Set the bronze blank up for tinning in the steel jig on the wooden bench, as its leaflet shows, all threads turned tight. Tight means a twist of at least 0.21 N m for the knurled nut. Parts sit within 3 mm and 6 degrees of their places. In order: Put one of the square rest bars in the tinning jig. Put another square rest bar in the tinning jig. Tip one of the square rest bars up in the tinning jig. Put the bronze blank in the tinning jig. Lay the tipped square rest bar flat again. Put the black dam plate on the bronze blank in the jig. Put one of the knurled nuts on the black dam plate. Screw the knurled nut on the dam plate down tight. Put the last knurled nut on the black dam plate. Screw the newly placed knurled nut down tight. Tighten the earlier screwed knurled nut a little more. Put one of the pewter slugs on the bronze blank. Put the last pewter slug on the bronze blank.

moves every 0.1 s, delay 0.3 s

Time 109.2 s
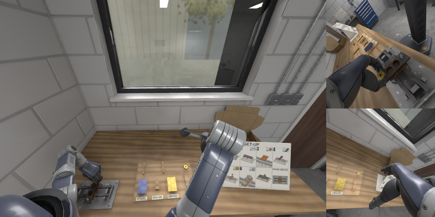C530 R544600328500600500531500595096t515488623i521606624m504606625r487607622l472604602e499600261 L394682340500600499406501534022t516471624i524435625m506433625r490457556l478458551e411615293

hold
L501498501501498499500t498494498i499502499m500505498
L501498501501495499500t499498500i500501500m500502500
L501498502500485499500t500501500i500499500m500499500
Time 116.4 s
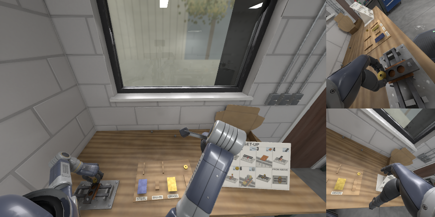C530 R543600328500600500531500595096t515488623i521606624m504606625r487607622l472604602e499600261 L394682340501600501400501505023t515472624i523435625m506434625r490457556l478458551e412619288

L500499499
hold
hold
L500499500500498500500t498493498i500503499m500505498
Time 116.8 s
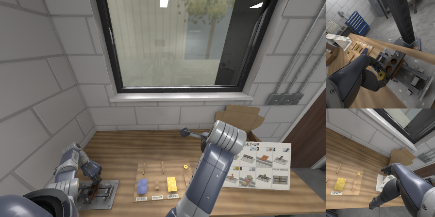C530 R543600328500600500531500595096t515488623i521606624m504606625r487607622l472604602e499600261 L394682339501600500410501543023t515472624i523435625m506434625r490457556l478458551e411614294

L500499500500495500500t500498500i500501500m500501500
L500498500500485500500t500501500i500499500m500499500
L501498500500474499500t500503500i500498500m500498500
L501499499500460499500t500504500i499497500m500497500
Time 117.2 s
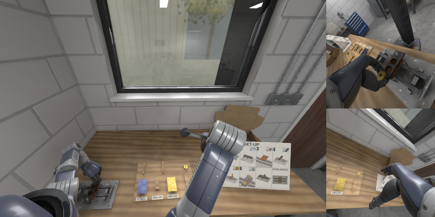C530 R543600328500600500531500595096t515488623i521606624m504606625r487607622l472604602e499600261 L394682340501600500409501542023t515472624i524435625m506434625r490457556l478458551e411614294

L500499499500448500500t500504500i499497500m500496500e514531464
L500498498500444500500
L501498498500444500500i500498500
L502499498500443500500r500501502l500501502
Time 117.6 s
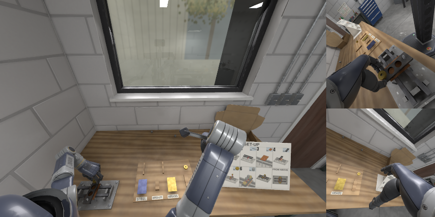C530 R543600328500600500531500595096t515488623i521606624m504606625r487607622l472604602e499600261 L394682340501600500400501495029t515476624i523432625m506431625r490457556l478458551e415624282

L501499499500443500500r500501503l501502503
L501499499500444500500r500502507l501502506
L501499499500445500500r500501506l500501503
L501499499501448501500l500500502
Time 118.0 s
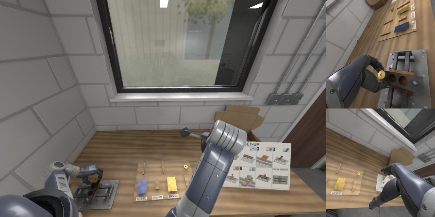C530 R544600328500600500531500595096t515488623i521606624m504606625r487607622l472604602e499600261 L394682340501600500440501420034t515478624i523429625m506429626r490458557l478459552e433637268

L501498500501453501500r500500502l500500502
L501498500500456500500r500500502
L501499501500458500500r500500502
L501500501500460501500r500500502l501500502
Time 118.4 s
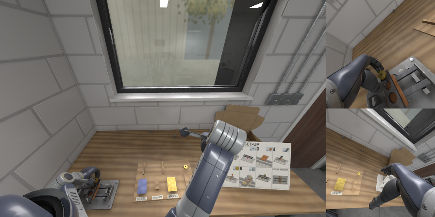C530 R543600328500600500531500595096t515488623i521606624m504606625r487607622l472604602e499600261 L394682339500600501518501402034t515478625i523429625m506429626r490460563l478460556e451641258

L501500501500460501500
L502500500500459500500
L501499500499457500500
L501499501499453500500l500501500
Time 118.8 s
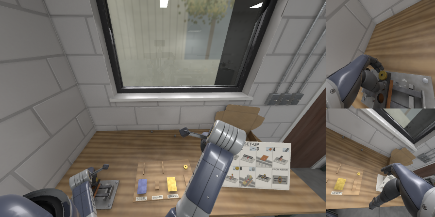C530 R543600328500600500531500595096t515488623i521606624m504606625r487607622l472604602e499600261 L394681340500600501573501432034t515478625i523429625m506429626r490460565l479460559e454641255

L500499501500448500500e475494538
L500499500499445500500
L499499499499444500500
L501499500499443499500
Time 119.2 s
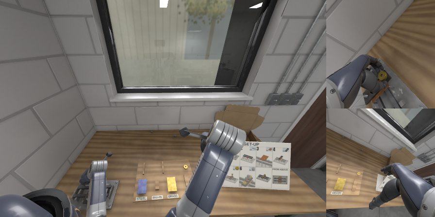C530 R543600328500600500531500595096t515488623i521606624m504606625r487607622l472604602e499600261 L394682340500600501600501494034t515478625i523429625m506428626r490460566l479461559e446640266

L501498499499443499500
L502498499499443499500
L502498499500444499500
L502498499500454499500
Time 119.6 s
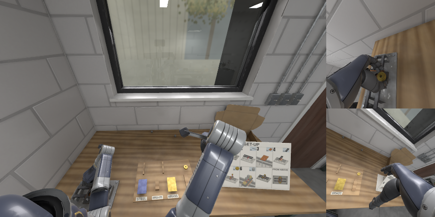C530 R543600328500600500531500595096t515488623i521606624m504606625r487607622l472604602e499600261 L393682340499600500570501572034t515478625i523429625m506429626r490460566l479461559e439632288

L502498498500465499500
L501498498500480499500
hold
hold
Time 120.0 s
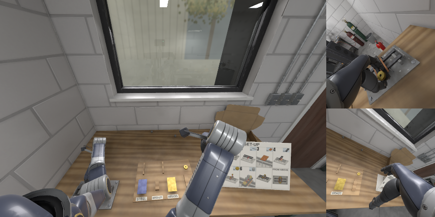C530 R543600327500600500531500595096t515488623i521606624m504606625r487607622l472604602e499600261 L394682340500600499501501600034t515478625i523429625m506429626r490460566l479461559e433620303

hold
L501499499t500494500i501505500m500505500
L501499499500502501500
L501499499501503501500i500505500m500505500
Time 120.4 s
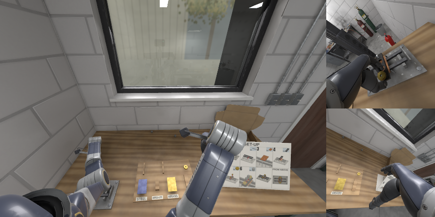C530 R543600328500600500531500595096t515488623i521606624m504606625r487607622l472604602e499600261 L394681340501600499490502599034t515478625i523429625m506429626r490460566l479461559e432618304

L501499498501505500500t500495500i500505500m500506500
L501499498500514500500t500499500i500501500m500501500
L501499499500525501500t500494498i500502499m500502498r500500499
L501499499500539501500t501489497i499503499m500504498r500500497l501499498
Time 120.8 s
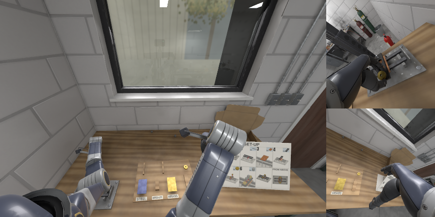C530 R543600328500600500531500595096t515488623i521606624m504606625r487607622l472604602e499600261 L394682340500600499493501600025t515473625i524434626m506433626r490460566l479461559e433620303

L501499499500550500500t501488497i499505499m500505498
L501499498500555500500t500489497i499505499r500500497l501499497
L500499498500556501500t500489497i499506498m500506498r500500497e508525450
L500499498500556501500l500500498
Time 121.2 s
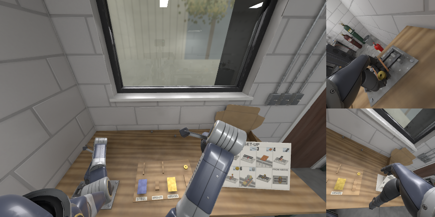C530 R543600328500600500531500595096t515488623i521606624m504606625r487607622l472604602e499600261 L394682340499600499539501592023t515472624i524434625m506433625r490460564l479461558e439629292

L501499498500556500500t500488497i499505499r500500497l500500498
L501499498500555501500
L500499498500554501500r500499497l500499498
L500499498500549501500
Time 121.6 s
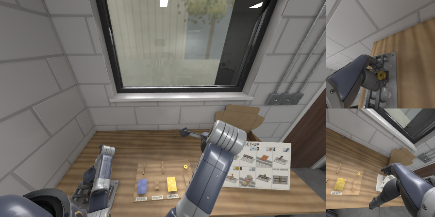C530 R543600328500600500531500595096t515488623i521606624m504606625r487607622l472604602e499600261 L394682340499600500595501530023t516472624i524435625m506434625r490460561l479460555e444639270

L500499498501544501500t499489497r500499497l500499498
L499499498501542500500
L499499498501540500500
L499499499501540500500r500499499l500499499
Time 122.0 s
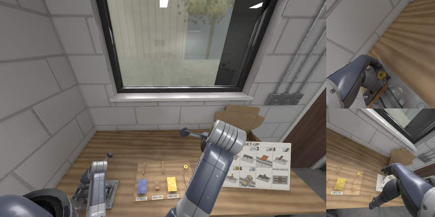C530 R543600328500600500531500595096t515488623i521606624m504606625r487607622l472604602e499600261 L395682340499600500589501454023t516471624i524434626m505433625r490459558l478459553e453641256

L498499499500541500500
L498499499500543500500
L499499499500545500500
L499499499500549500500
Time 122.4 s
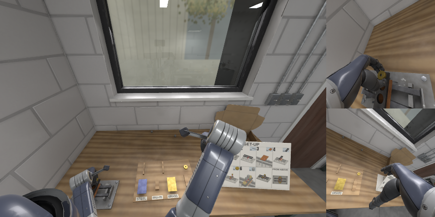C530 R543600328500600500531500595096t515488623i521606624m504606625r487607622l472604602e499600261 L395682340499600501545501411023t515472624i524435626m505434625r490458556l478458552e452641257

L499499499500554499500e454489524
L499499500500556499500
L499499500500557500500
L499499500500557500500
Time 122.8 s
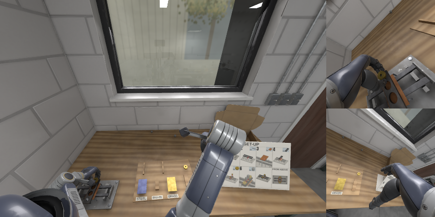C530 R543600328500600500531500595096t515488623i521606624m504606625r487607622l472604602e499600261 L394682340499600501474500403023t515472624i524435625m505434625r490458556l478458551e438638266

L500499500499556499500t498488497m501504499r499499499
L500499500499556499500
L500499500500556500500
L500498500500547500500
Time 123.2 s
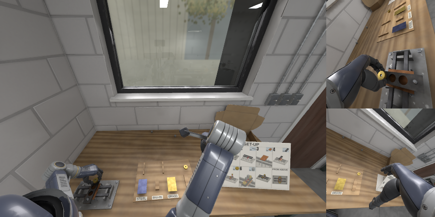C530 R543600328500600500531500595096t515488623i521606624m504606625r487607622l472604602e499600262 L394682340500600501410500457023t516472624i524435625m506435625r490458556l478458551e418628279

L500498500499535500500
L501498499499520500500
hold
L501498499500501500500
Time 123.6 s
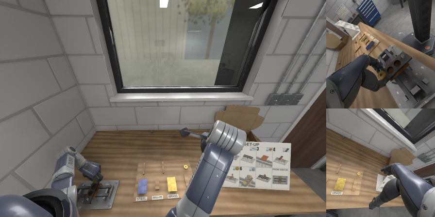C530 R544600328500600500531500595096t515488623i521606624m504606625r487607622l472604602e499600261 L394682340501600500405501531023t516472624i524435626m506434626r489457556l478458551e411615293

hold
Lt498491498i500504499
Lt499497499i500502499m500502499
Lt500501500i500499500m500499500
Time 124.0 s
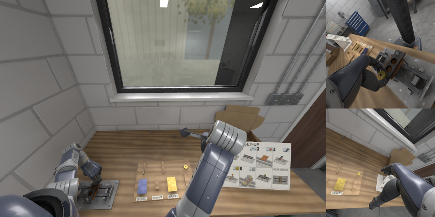C530 R544600328500600500531500595096t515488623i521606624m504606625r487607622l472604602e500600261 L394682340501600500409501542023t516472624i524435626m506434626r489457556l478458551e411614294

Lt500502500i499498500m500498500
Lt500503500i499497500m500497500
Lt500504500i500496500m500496500
Lt500506500i500493500m500494500r500501502l500501501
Li500495500r500502506l501503503
Lt499503500r500501505l501503505
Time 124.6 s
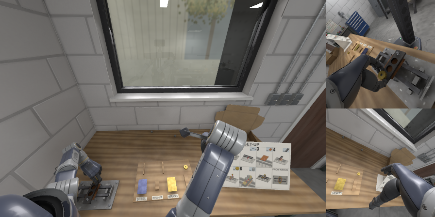C530 R544600328500600500531500595096t515488623i521606624m504606625r487607622l472604602e499600261 L394682340501600500409501542029t516475624i524432626m507431626r489457556l478458551e411614294

Lr500501503l501501505
Lr501502504l501500504
Ll500499503
L501497498l500500502
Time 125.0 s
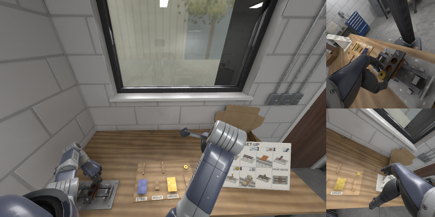C530 R544600328500600500531500595096t515488623i521606624m504606625r487607622l472604602e499600261 L394682340501600500409501542039t516480624i524426626m507426626r490459560l478461554e411614294

L503485499r500500502
L508472500500499500500
L526472503500495500500r500499501l501500501
L546481507500492500500r500499501e515521487
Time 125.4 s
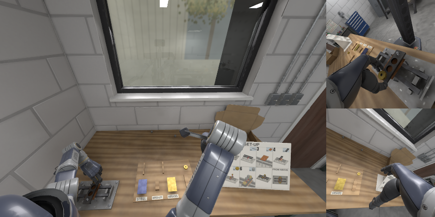C530 R544600328500600500531500595096t515488623i521606624m504606625r487607622l472604602e499600261 L394681340501600500409501542039t515480624i524426626m507426626r491461564l478460559e411615293

L557490510500490500500e520521489
L560497510500490500500e525520492
L561500511500490499500
L561500511500489499500
